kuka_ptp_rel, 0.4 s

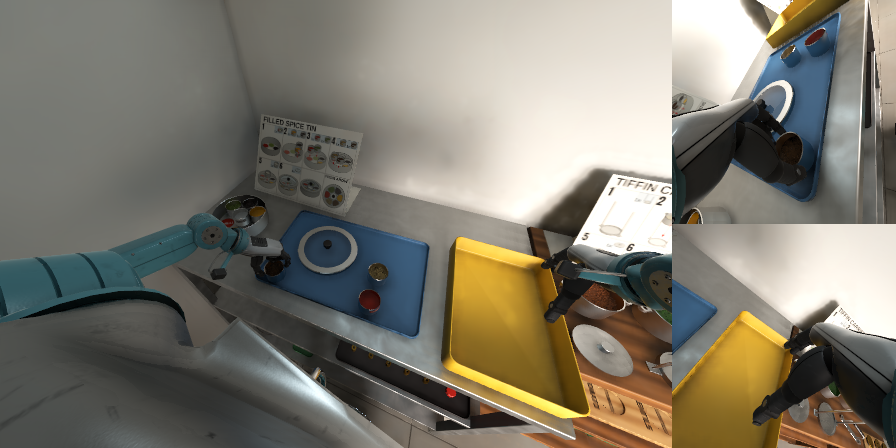R joints 46 29 -34 119 28 -104 43, 488 -179 224, 0 0 -100, 100 0 0, 96, tips 15 -12 123, 21 106 124, 4 106 125. L joints -36 54 19 118 70 -48 -28, 309 385 46, 0 0 -100, -84 55 0, 37, tips 15 -11 124, 15 -82 125, 6 -43 74. Torso joints 394. Base. Head 33 46. Camera 109 44 601, 58 38 -72, 54 -84 0

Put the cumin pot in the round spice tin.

L: PTP_REL {A1 0.23, A2 -0.01, A3 -0.30, A4 -0.19, A5 -0.07, A6 0.09, A7 -0.05}
L: GRIP(19.0)
L: SET_thumb({thumb_x 1.0, thumb_y -10.9, thumb_z -0.9})
L: SET_index({index_x 1.0, index_y 11.9, index_z -0.9})
L: SET_middle({middle_x 0.0, middle_y 0.0, middle_z -2.6})
